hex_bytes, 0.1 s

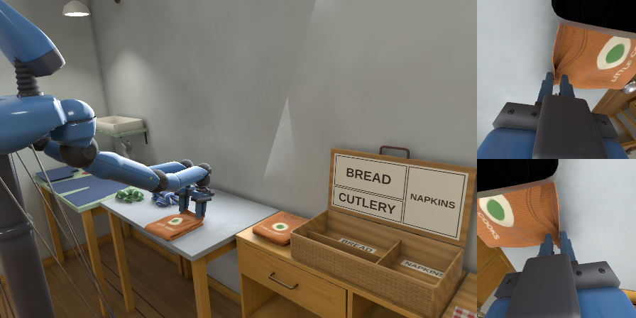R -240 705 1546, -15 97 -16, 66 22 72, 18. L -337 705 1635, -15 97 -17, -66 -22 -72, 18. Base. Camera 1547, -2 27 96, 100 7 0

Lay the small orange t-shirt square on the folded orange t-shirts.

7FC84C7EE7C980F7FDC7F8047B77E28377F17FDC7A800800800
